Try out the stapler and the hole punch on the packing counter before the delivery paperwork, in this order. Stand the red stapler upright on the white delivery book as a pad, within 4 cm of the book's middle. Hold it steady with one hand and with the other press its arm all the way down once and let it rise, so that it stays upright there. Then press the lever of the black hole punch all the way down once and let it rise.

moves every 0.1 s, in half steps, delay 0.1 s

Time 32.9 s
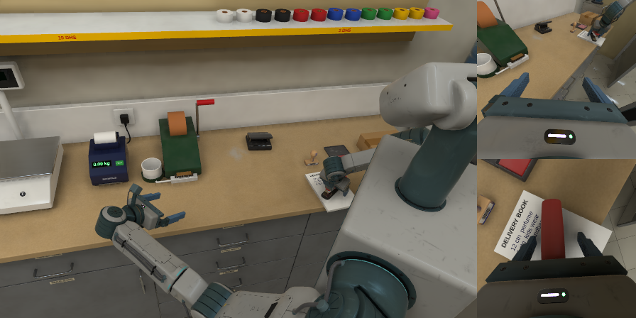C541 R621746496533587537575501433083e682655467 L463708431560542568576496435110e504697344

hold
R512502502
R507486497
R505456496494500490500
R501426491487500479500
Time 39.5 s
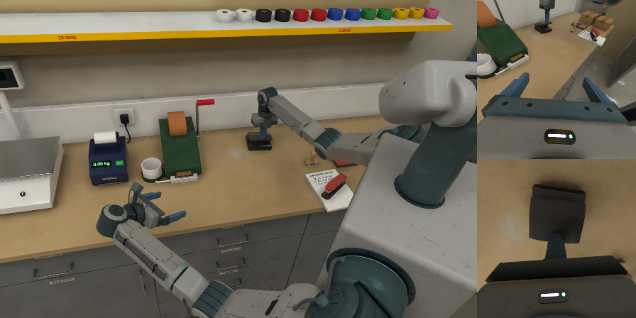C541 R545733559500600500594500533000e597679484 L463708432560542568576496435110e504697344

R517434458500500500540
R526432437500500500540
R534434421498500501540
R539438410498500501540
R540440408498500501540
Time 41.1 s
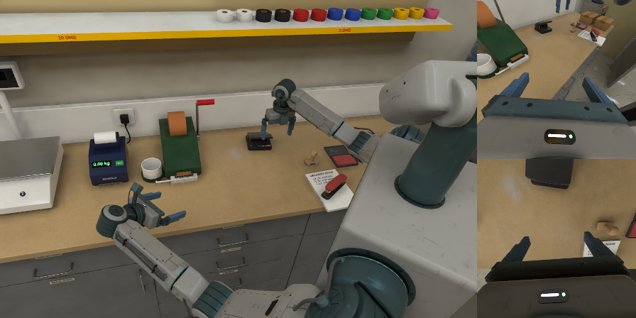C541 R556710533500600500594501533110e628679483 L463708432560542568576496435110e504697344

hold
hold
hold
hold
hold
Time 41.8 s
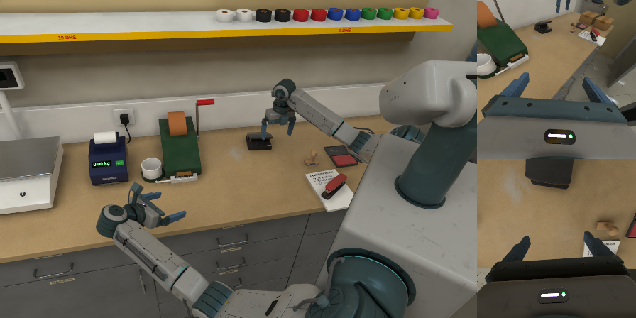C541 R556710533500600500594501533110e628679483 L463708432560542568576496435110e504697344

done
